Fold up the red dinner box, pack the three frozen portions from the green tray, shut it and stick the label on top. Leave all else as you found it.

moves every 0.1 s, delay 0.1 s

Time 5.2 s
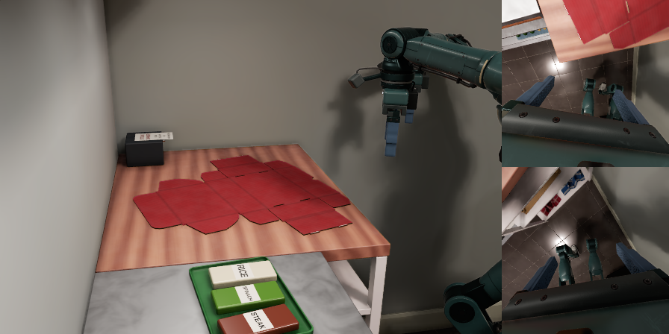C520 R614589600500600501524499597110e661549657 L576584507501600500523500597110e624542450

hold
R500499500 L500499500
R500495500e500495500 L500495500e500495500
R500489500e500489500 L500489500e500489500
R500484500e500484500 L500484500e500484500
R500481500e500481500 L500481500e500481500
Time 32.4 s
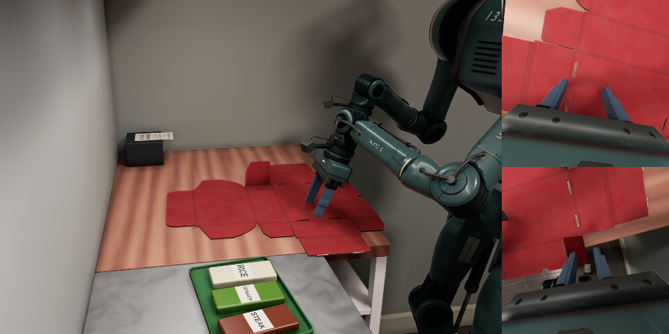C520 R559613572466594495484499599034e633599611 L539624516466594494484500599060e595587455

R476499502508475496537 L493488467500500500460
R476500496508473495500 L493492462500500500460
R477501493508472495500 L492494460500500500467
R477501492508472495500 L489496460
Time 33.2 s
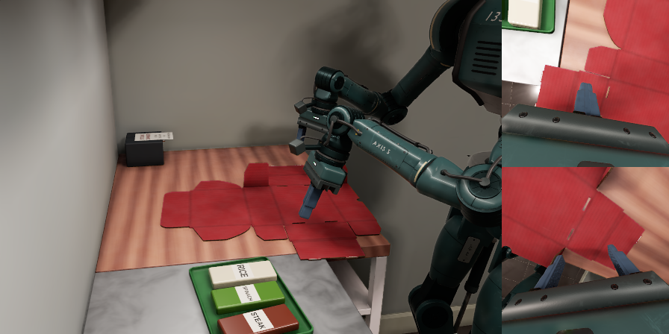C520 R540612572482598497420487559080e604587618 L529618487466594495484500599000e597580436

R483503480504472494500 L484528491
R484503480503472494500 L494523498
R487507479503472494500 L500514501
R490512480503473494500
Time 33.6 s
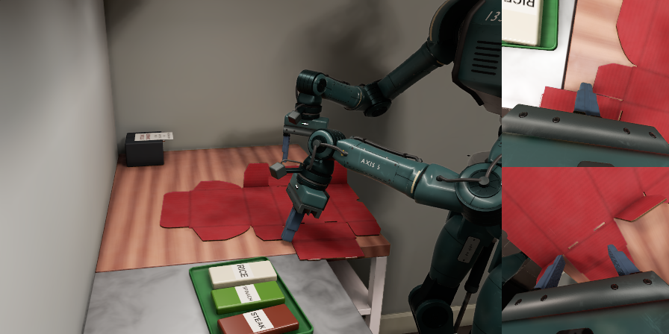C520 R533613563492600498403493521080e591580614 L521629482467594495484500599000e597581436

R496524483502477495500
R500533487501483497500
R502533493500490498500
R501524498
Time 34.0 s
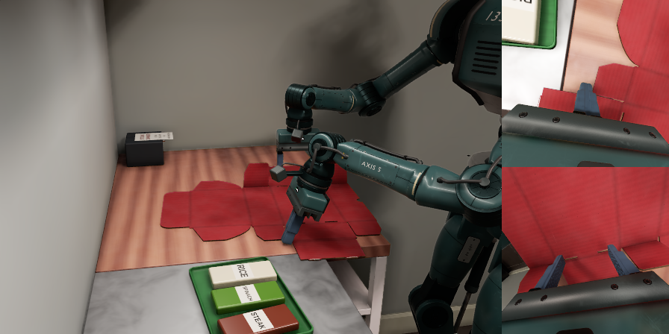C520 R531622556500600501401500488080e586579607 L521629482466594495484500599000e597581436

R500513500
hold
hold
L500502504
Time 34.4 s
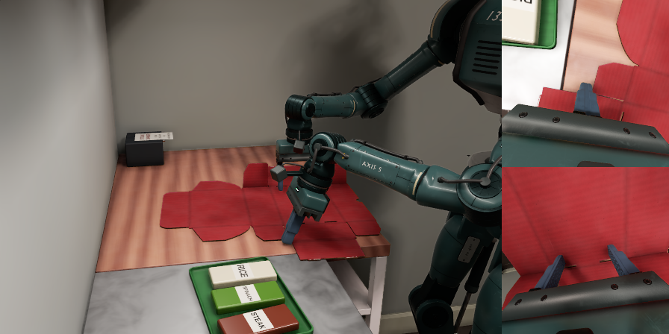C520 R531627555499600500401499485080e587580606 L521629482466594495484500599000e597581437

L499501508
L499501512
L498502514
hold
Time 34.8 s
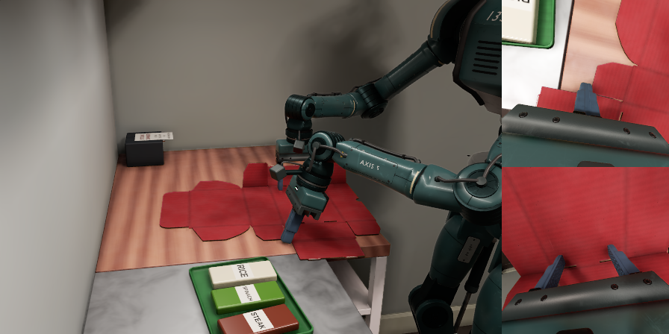C520 R531627556499600500401499485080e587580606 L521629483466594493483501599000e596581438

hold
L500502508
hold
L500501508
L500496507
L500489506
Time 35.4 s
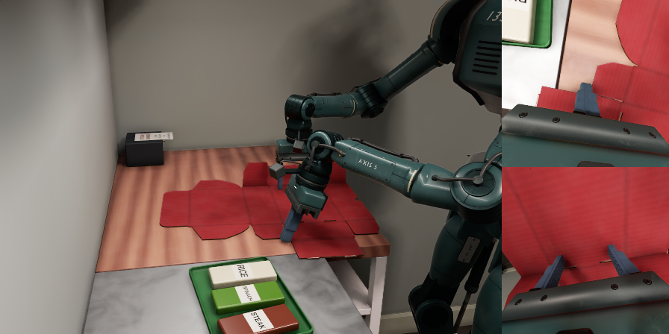C520 R531627556499600501401499485080e587580607 L521629484466594493483502599000e596581439

L500481508
L499477512e492493502
L498477518e489493507
L498479524e487494512
